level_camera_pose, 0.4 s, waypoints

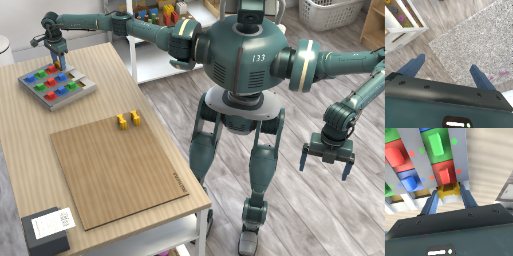R -552 1191 1702, 0 100 0, -70 0 71, 51. L 401 1006 925, 0 100 0, 96 0 -29, 110. Base. Camera 2092, 1 67 74, 100 -2 0
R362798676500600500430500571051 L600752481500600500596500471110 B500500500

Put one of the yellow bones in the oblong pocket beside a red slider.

R362798676500600500430500571066 L600751481
